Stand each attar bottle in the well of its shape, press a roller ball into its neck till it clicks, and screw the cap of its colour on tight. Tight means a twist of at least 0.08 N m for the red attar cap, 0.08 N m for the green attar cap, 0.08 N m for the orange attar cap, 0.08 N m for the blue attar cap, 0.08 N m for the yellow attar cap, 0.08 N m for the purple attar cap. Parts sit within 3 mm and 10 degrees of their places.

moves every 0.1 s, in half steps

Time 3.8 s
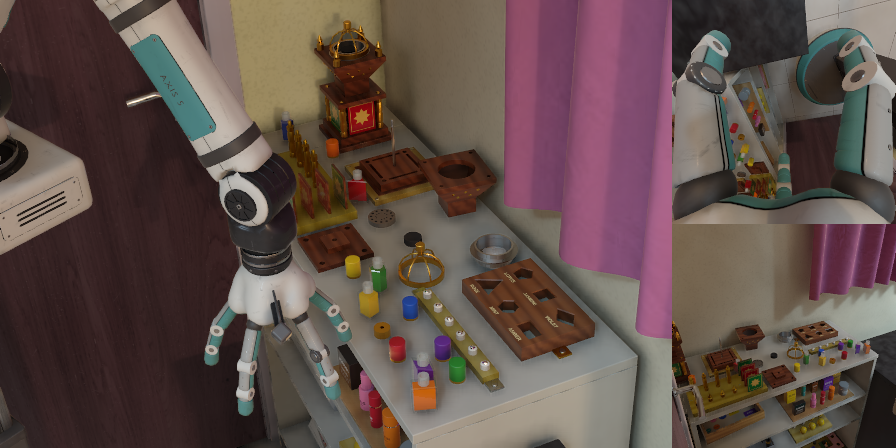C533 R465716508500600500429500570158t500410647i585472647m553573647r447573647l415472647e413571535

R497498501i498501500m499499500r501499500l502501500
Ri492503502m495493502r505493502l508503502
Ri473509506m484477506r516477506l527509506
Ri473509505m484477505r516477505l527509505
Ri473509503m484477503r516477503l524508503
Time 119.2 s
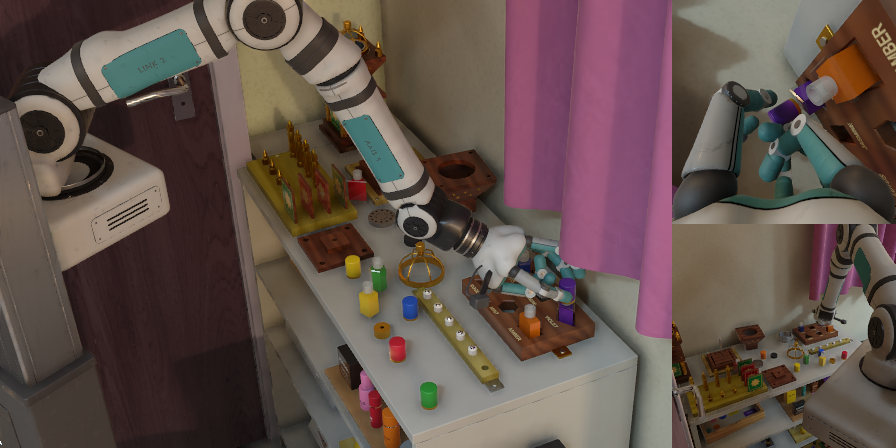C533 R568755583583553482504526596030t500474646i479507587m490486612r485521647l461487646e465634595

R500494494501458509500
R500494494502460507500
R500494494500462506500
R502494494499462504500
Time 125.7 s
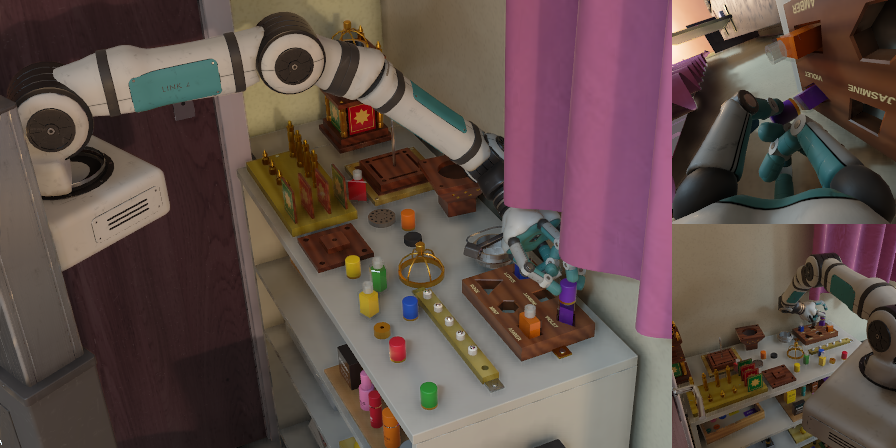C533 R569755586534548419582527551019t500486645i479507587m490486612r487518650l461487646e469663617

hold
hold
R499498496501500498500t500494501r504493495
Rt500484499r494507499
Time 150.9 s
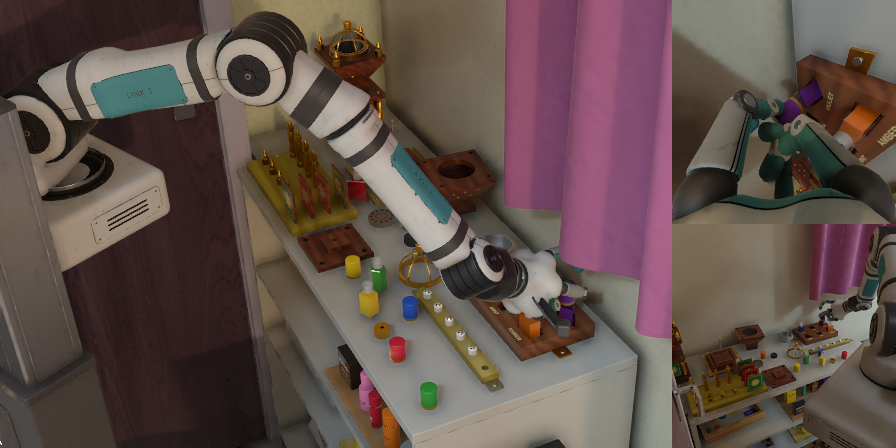C533 R569755582565559547429524567019t500486644i479507587m490486612r487518650l461487646e464641571

R492496506498544499500
R494496506501542498500
R496498507501542498500
R496498505501540498500
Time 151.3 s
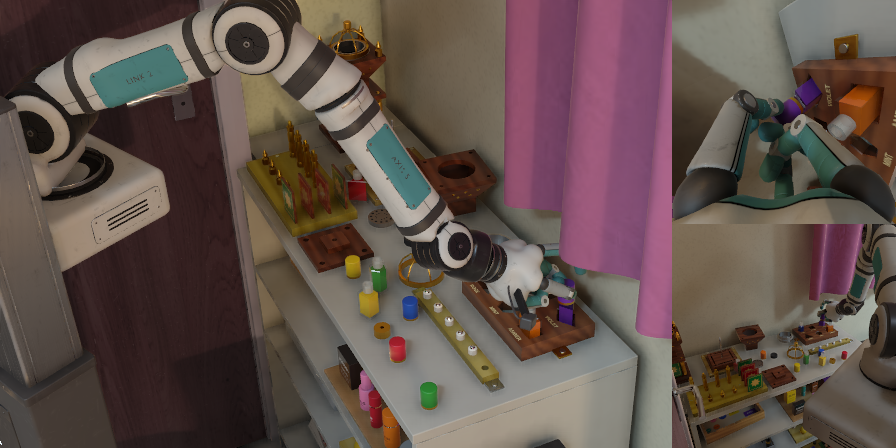C533 R568755582577559524454525585019t500486644i479507587m490486612r487518650l461487646e463634579

R496498505499540497500
R496498505499540496500
R496498505500538494500
R498498506500538494500
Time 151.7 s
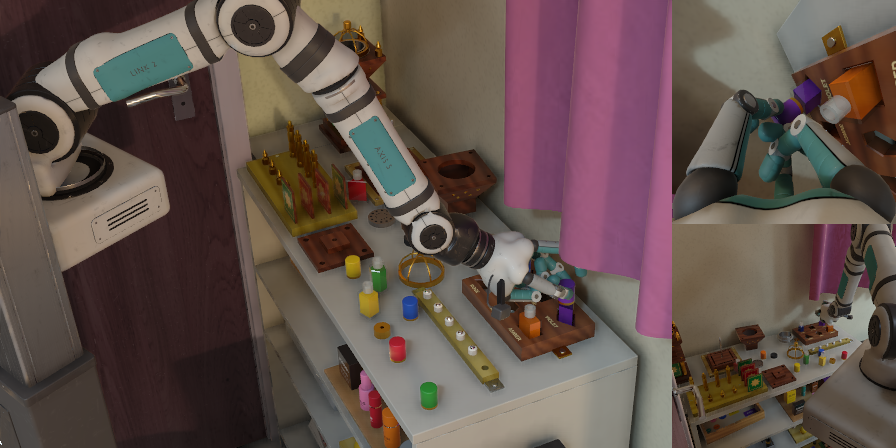C533 R568755583582557502480525595019t500486644i479507587m490486612r487518650l461487646e463632587

R498498506499540491500
R498498506498542487500
R498500506497544484500
R499500504494544485500
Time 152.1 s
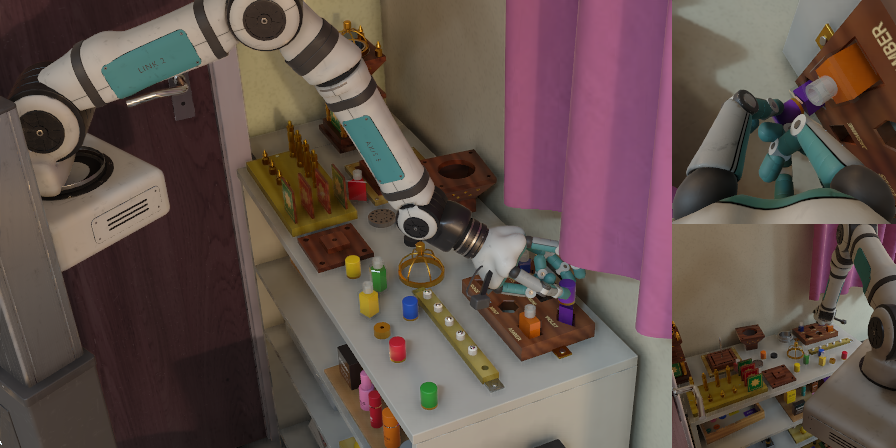C533 R568755584583550476512527596019t500486644i479507587m490486612r487519650l461487646e465635597

R501498504496544488500
R500498506496546492500
R503498505499548497500
R503496505502548501500
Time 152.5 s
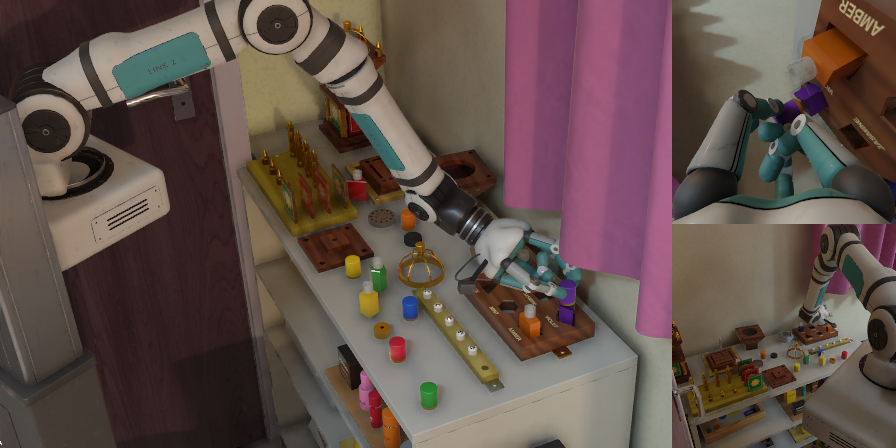C533 R568755584573545449543528586019t500486644i479507587m490486612r487519650l461487646e467642608

R503496505503546503500
R503496505502546501500
R503496505500546500500
R503498505500546500500
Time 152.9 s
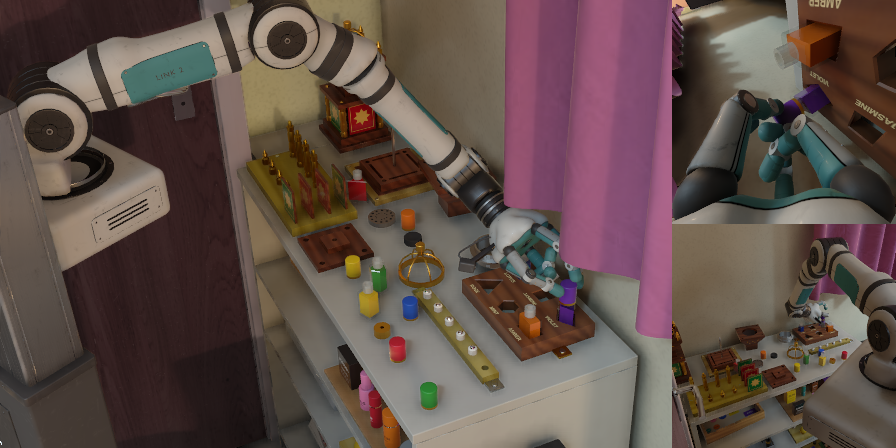C533 R569755584551547428569527567019t500486644i479507587m490486612r488519650l461487646e468652614

R503498503500540500500
R501498503500532500500
R500498500500520500500
hold
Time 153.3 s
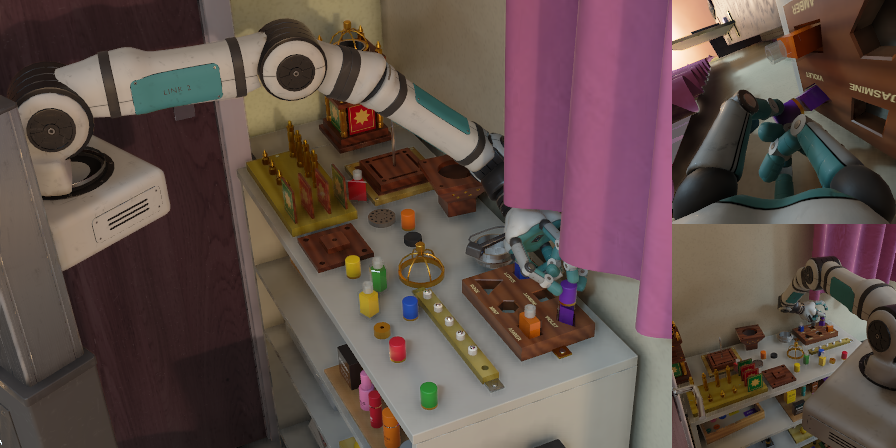C533 R569755585532547418583527548019t500486644i479507587m490486612r487519650l461487646e469665617

hold
Rt500497502r508483491
Rt500485500r493507499
Rt500488497r493506499
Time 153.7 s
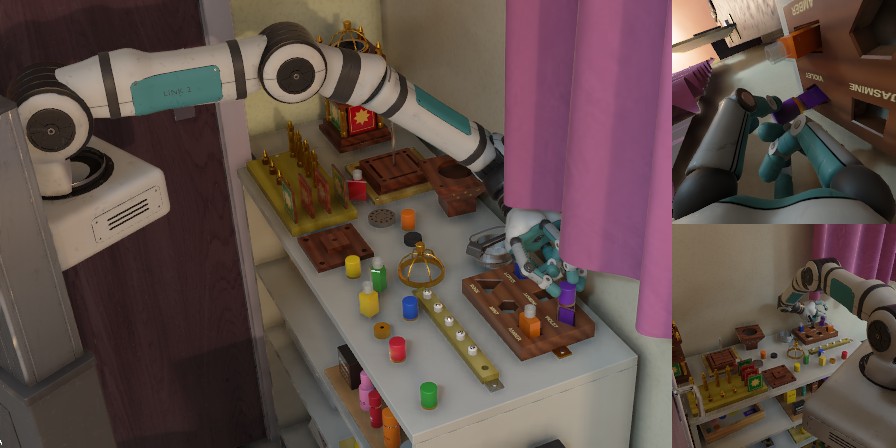C533 R569755585532547418583528548022t500480646i479507587m490486612r487516649l461487646e469666617

Rt500487496r494507499
Rt500498499r498504498
Rt500502503r502500498
Rt500504504r502499499
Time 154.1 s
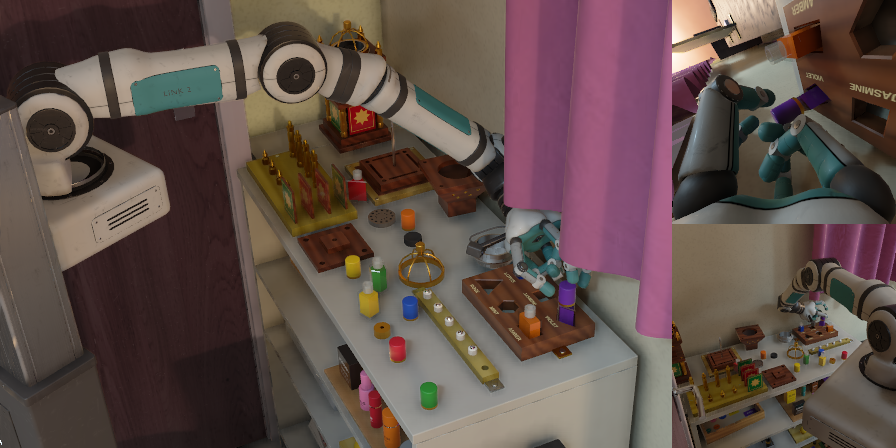C533 R569755585532547418583528548033t500472643i479507587m490486612r483523647l461487646e469666617

hold
Rr501499500
hold
hold
R496496499500490500500
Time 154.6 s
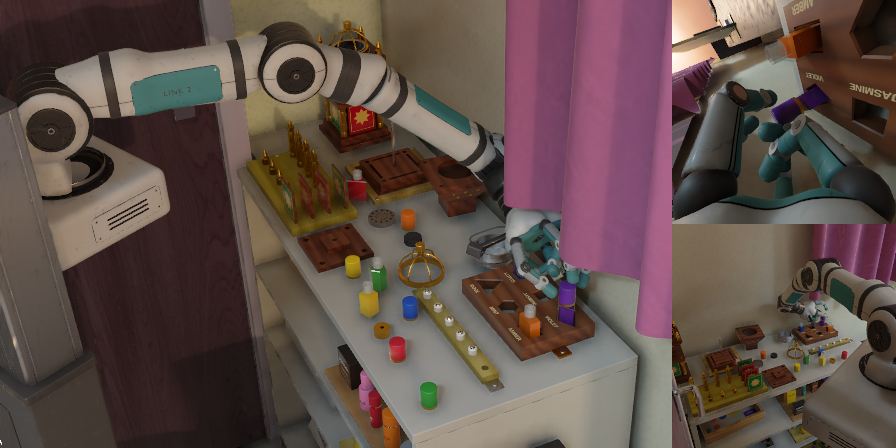C533 R569755585532547418583528548031t500474646i479507587m490486612r484522647l461487646e469666617

R494496498500476500500
R491494495501462498500
R490496492501452498500
R490496492500448500500
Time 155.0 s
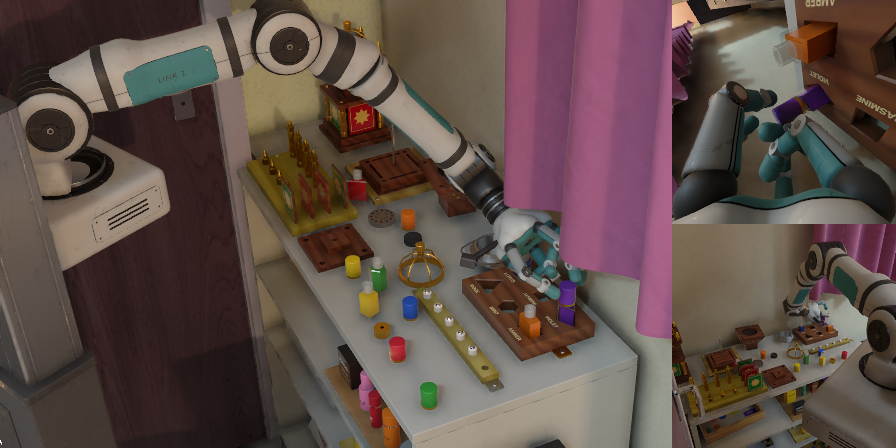C533 R569755584553546429568527568030t500474646i479507587m490486612r484522647l461487646e468651614

R491498495498448499500
R492498493499450497500
R494498494499450497500
R496496494502450501500
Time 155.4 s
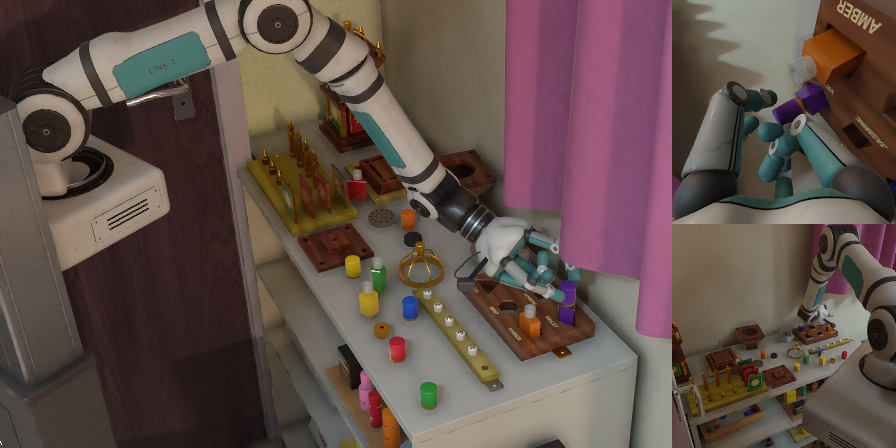C533 R568755584576545453539528588030t500474646i479507587m490486612r484522647l461487646e466640606

R496496492504450508500
R498494493504452512500
R498494493504454514500
R500494494502458513500
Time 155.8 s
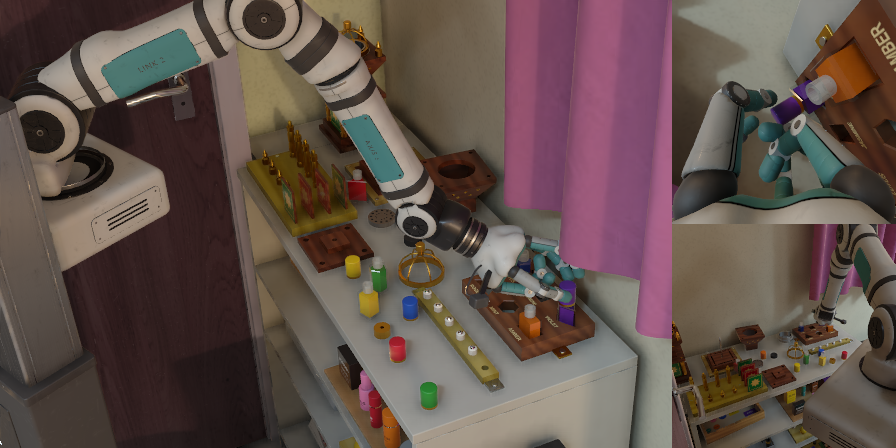C533 R568755583583553483503526596030t500474646i479507587m490486612r484522647l461487646e464634595

R501494492501460509500
R500496494502460507500
R500496494500460506500
R502494494499462504500
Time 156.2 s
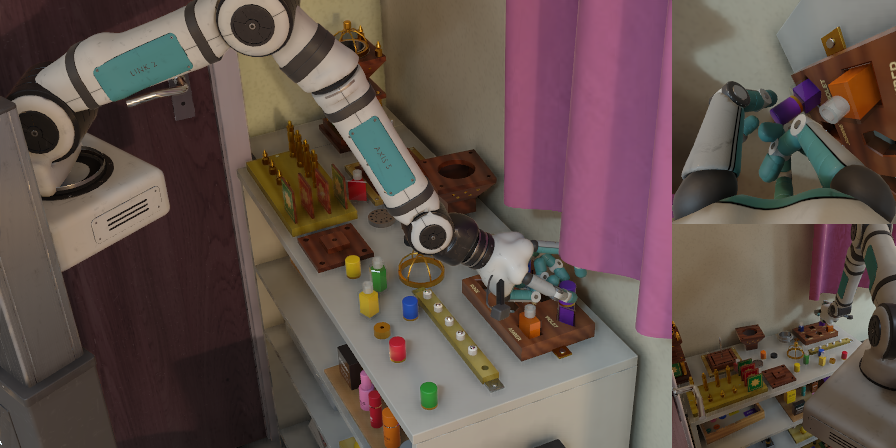C533 R568755582581558507474525593030t500474646i479507587m490486612r484522647l461487646e463632585

R499496496501462503500
R501496496501460503500
R499498496499458502500
R499496496499456502500
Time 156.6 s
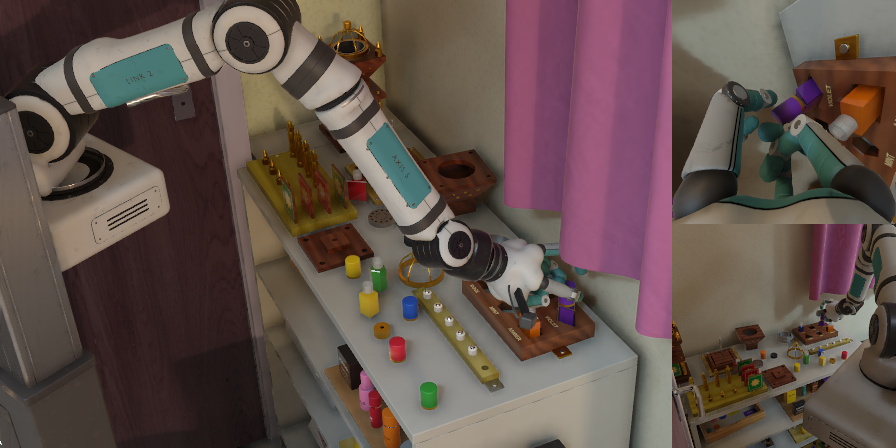C533 R569755582575560529448525582030t500474646i479507587m490486612r484522647l461487646e463635577

R502496494500452500500
R502498494501448496500
R502500494504446495500
R502500494506448494500
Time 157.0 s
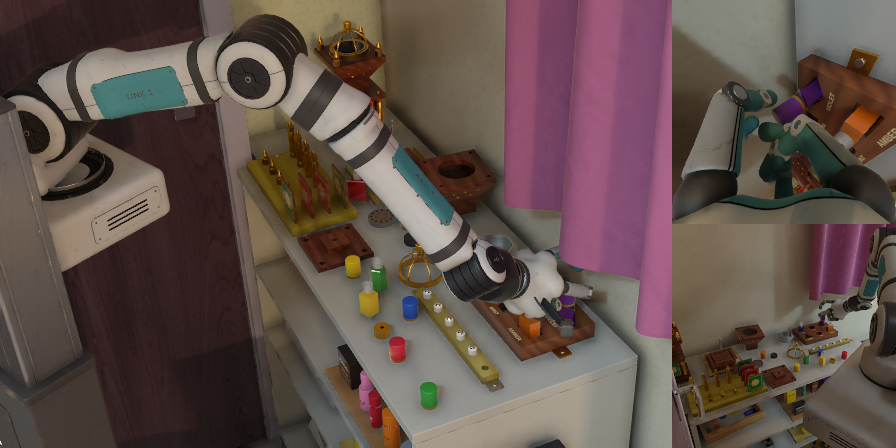C533 R569754581560558555422525558030t500474646i479507587m490486612r484522647l461487646e464645569

R499500496508460494500
R497500497508472494500
hold
R497498501501496498500
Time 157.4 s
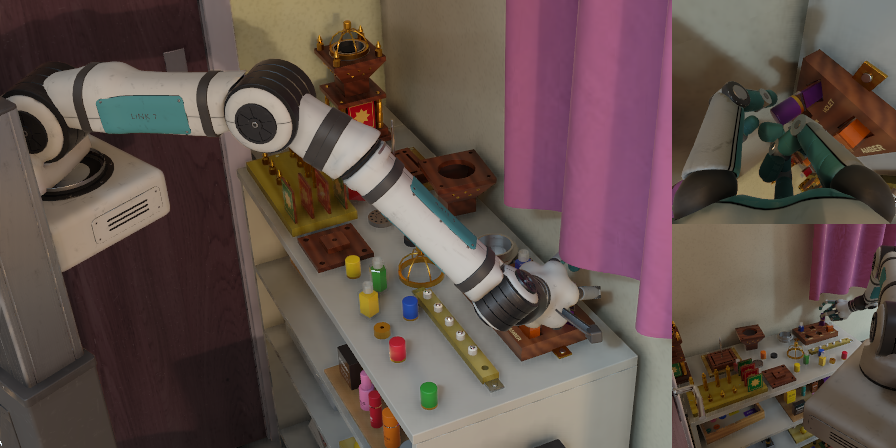C533 R569755581548553570412526540030t500474646i479507587m490486612r484522647l461487646e465657565

hold
hold
Rt500510500r506492500
hold
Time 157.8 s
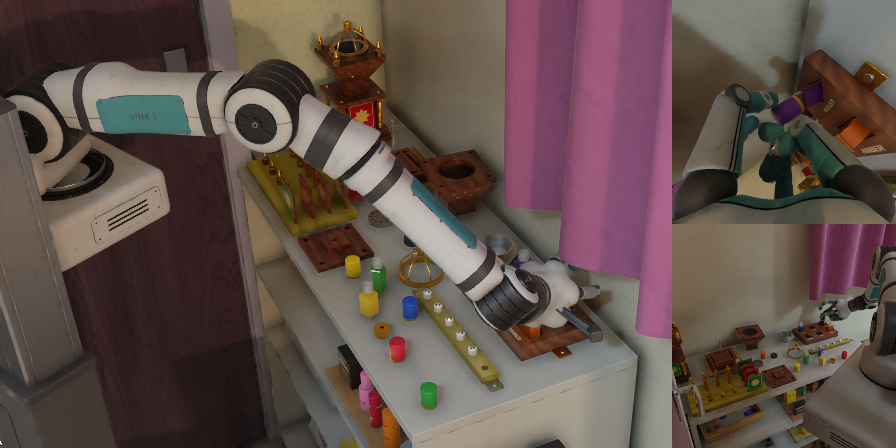C533 R569755581548553570412526540025t500479647i479507587m490486612r486519647l461487646e465657565

Rt500508500r505493500
Rt500505500r504494499
Rt500507499r507490497
Rt500510497r508488495
Rt500512494r510486492
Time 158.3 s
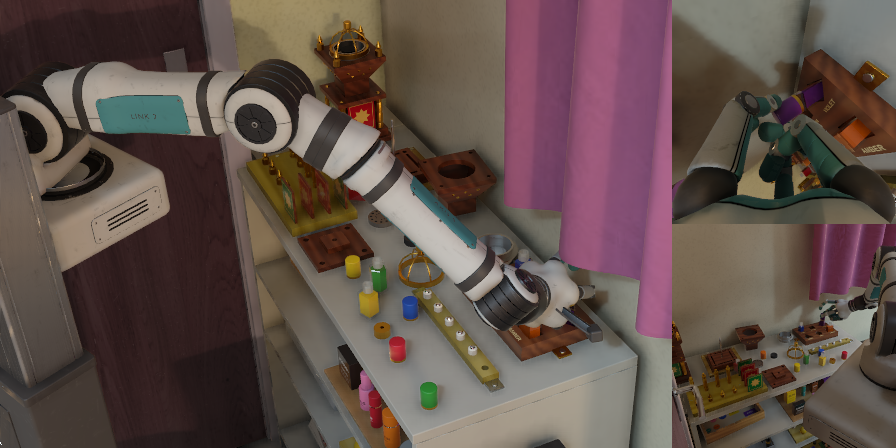C533 R569755581548553570412526540021t500482649i479507587m490486612r489517649l461487646e465657565

Rt500514492r510483490
Rt500515490
hold
hold
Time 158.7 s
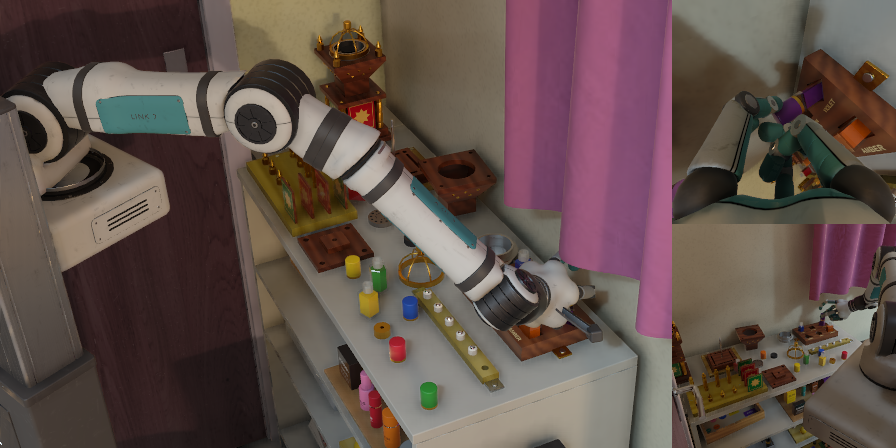C533 R569755581548553570412526540020t500484647i479507587m490486612r489517649l461487646e465657565

hold
R497498501497508501500
R497496503495520503500
R494496504492532504500
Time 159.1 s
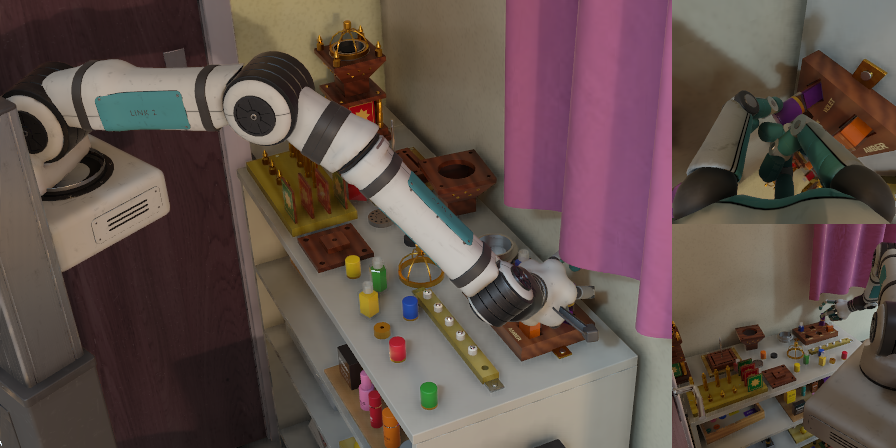C533 R569755581552555566415526546020t500484646i479507587m490486612r489518649l461487646e465653566

R494496506492538506500
R494496506494542506500
R494498504496544505500
R494498504497546501500
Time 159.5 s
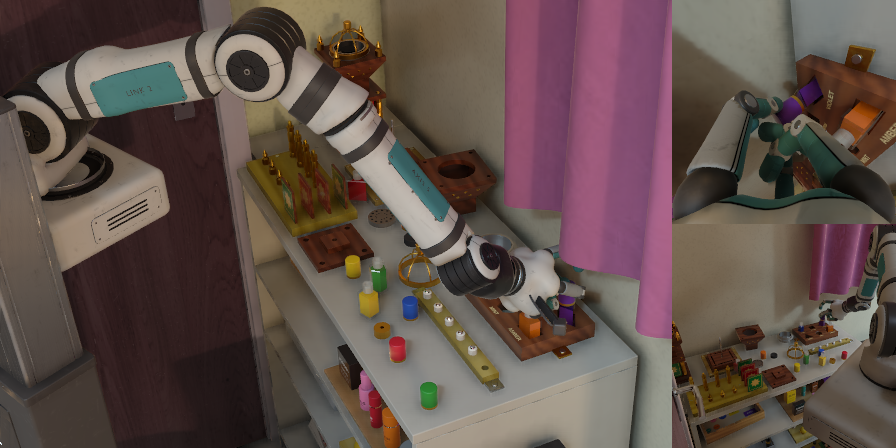C533 R569755582566559545431524569020t500484646i479507587m490486612r490518649l461487646e463640572

R494498506498546499500
R494500506500542500500
R496500507501540498500
R496500505499540496500
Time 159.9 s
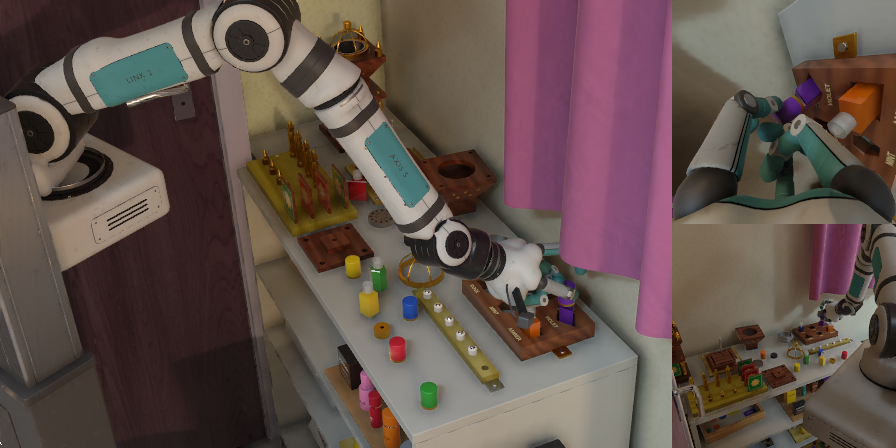C533 R568755582577559522456524587019t500483647i479507587m490486612r491517648l461487646e463634579

R496500505499540496500
R498500506499538496500
R498500506499538496500
R499500504500538494500
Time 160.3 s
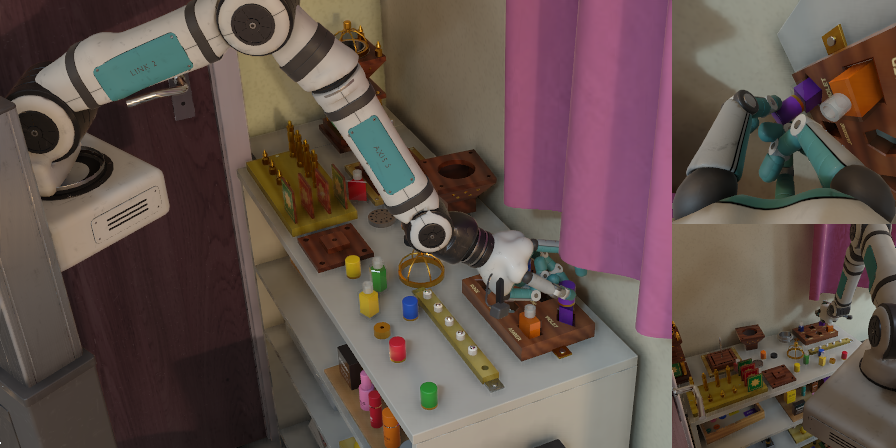C533 R568755583582557500482525595019t500482647i479507587m490486612r492517648l461487646e463632588

R499502504497540489500
R499502504496544486500
R499502504496538488500
R501500503497528491500
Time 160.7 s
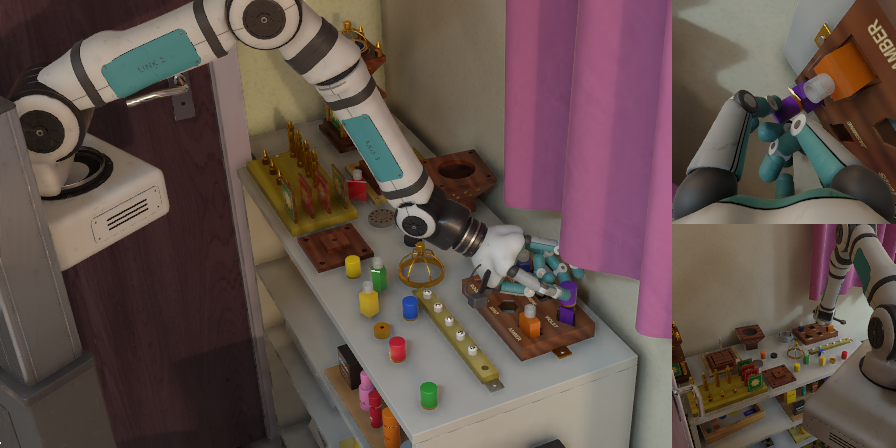C533 R568755584583550476511527596019t500482647i479507587m490486612r492516647l461487646e465635597

R501500498498516493500
Rt500502499r497496498
Rt500497502r496496498
Rt500495504r495494497
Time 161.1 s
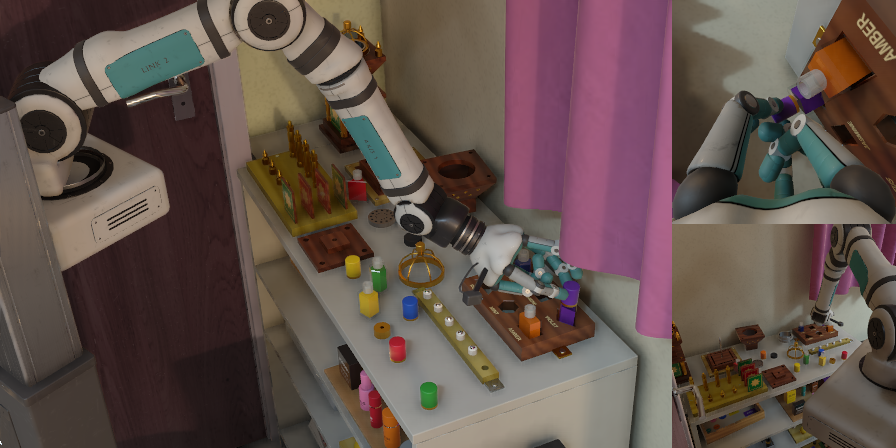C533 R567755584582548470518527594017t500484646i479507587m490486612r489515647l461487646e466637600

Rt500491502r493502499
Rt500486498r493507499
Rt500487497r497509499
Rt500494497r498510501
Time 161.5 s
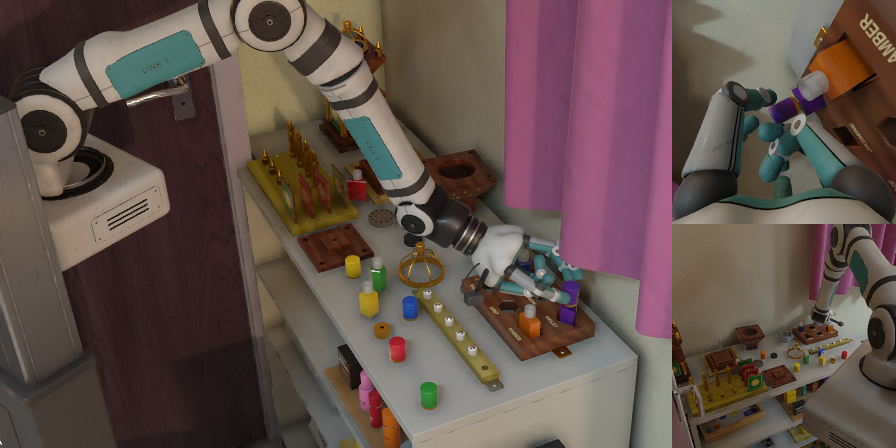C533 R568755583582548470519527594031t500471646i479507587m490486612r483519645l461487646e466637600

Rt500502500r501504502
Rr501501502
Rt500504501r501498501
Rt500502501r501498500
